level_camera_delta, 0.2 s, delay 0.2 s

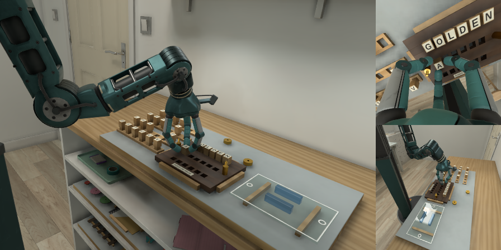R 14 337 680, 12 99 -7, -16 -5 -99, 28, tips 0 -22 152, 19 11 152, -19 11 153. Base. Camera 402, 2 37 93, 100 -6 0

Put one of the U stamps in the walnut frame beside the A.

R498488501500500500502t500500499i501501500m499500500 B500500500
